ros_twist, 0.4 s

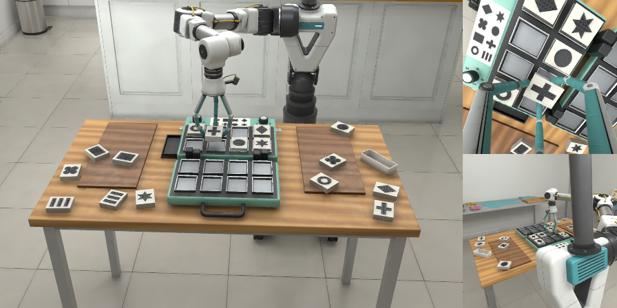R 693 -359 96, 0 0 -100, 100 -3 0, 55, tips 0 -30 198, 32 16 199, -32 17 199. Base. Camera 2240 -231 976, -85 -4 -53, -5 100 0

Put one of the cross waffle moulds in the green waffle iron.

twist: {linear: {x: 0.004, y: 0.003, z: -0.022}, angular: {x: 0.01, y: -0.02, z: 0.02}}
gripper: {position: 0.040}
thumb: {thumb_x: 0.000, thumb_y: 0.000, thumb_z: 0.000}
index: {index_x: 0.000, index_y: 0.000, index_z: 0.000}
middle: {middle_x: 0.000, middle_y: 0.000, middle_z: 0.000}
cmd_vel: {linear: {x: 0.000, y: 0.000}, angular: {z: 0.000}}
